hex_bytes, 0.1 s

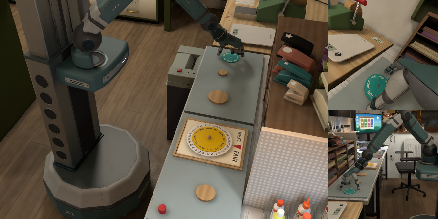R 308 969 1459, 4 96 28, 99 0 -13, 66, tips 15 -8 124, 15 102 125, 6 44 74. Camera 1002, 0 67 74, 100 0 0

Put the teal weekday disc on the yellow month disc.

7F580181F8008008004F9800800800800800800800800800
